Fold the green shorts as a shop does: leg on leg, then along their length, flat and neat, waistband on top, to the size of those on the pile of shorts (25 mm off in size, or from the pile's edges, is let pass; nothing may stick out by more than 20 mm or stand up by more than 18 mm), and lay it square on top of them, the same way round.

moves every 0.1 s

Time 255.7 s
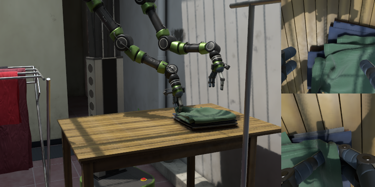C511 R556613724510599504474499596000t500490645i512506646m488505647e474513758 L615579733497600499529500404099t500559645i512443647m488443647e545516808

L532484490
R498500500 L529486491501500498500
L525488492
L521490494500500498500
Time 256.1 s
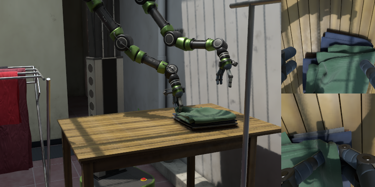C511 R556613724510599504474499596000t500490645i512506647m488505647e474513758 L626575730498600500529501404099t500559645i512443647m488443647e554509802

L515492496
L509494497
L504496498
hold
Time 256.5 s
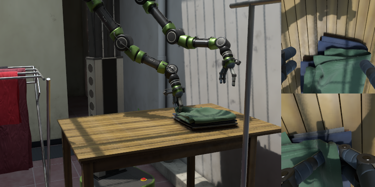C511 R556613724510599504474499596000t500490645i512506647m488505647e474513758 L629573729500600500529500404099t500559645i512443647m488443647e557505800

hold
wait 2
L498501501t500494500i500505500m500506500
L497503502500501499500t500488500i500511500m500512500
L496507505t500488500i500511500m500512500
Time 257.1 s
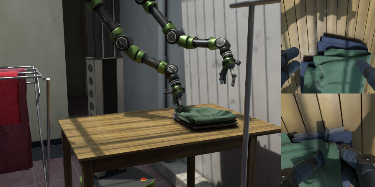C511 R556613724510599504474499596000t500490645i512506647m488505647e474513758 L629574729500600500529500404084t500551645i512450647m488451647e557505800

L496511508499502499500t500489500i500511500m500511500
L495516512499502499500t500493500i500505500m500505500
L494520514498503499500t500497500
L494523515498503499500t500494500i500505500m500505500
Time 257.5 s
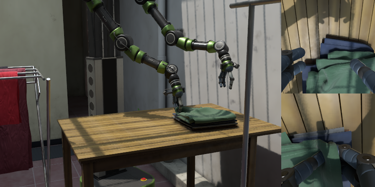C511 R556613724510599504474499596000t500490645i512506647m488505647e474513758 L628580733501600498526498404069t500543645i512456647m488457647e556508803

L494525515498504499500t500485498i500512499m500512499
L494527515497504498500t500497500i500502500m500502500
L494528515497504498500t500505500m500497500
L493528514497504498500t500508501
